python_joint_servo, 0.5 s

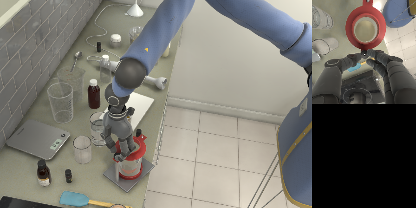R joints 115 5 -118 92 -63 24 25, 761 125 1092, -1 1 -100, -88 47 1, 13, tips 0 -18 176, 15 17 178, -15 18 178. Torso joints 772. Base. Camera 559 892 2022, 8 -75 -66, -98 -18 8
arm.servo_j([2.014, 0.082, -2.056, 1.610, -1.103, 0.426, 0.439])
arm.gripper.move(0.013)
arm.move_thumb(0.000, -0.018, 0.176)
arm.move_index(0.015, 0.017, 0.178)
arm.move_middle(-0.015, 0.018, 0.178)
torso.move(0.772)
base.move(0.000, 0.000, 0.000)

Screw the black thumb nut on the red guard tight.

arm.servo_j([2.114, 0.023, -2.206, 1.636, -0.918, 0.500, -0.520])
arm.gripper.move(0.000)
arm.move_thumb(0.000, -0.010, 0.176)
arm.move_index(0.015, 0.010, 0.178)
arm.move_middle(-0.015, 0.011, 0.178)
torso.move(0.773)
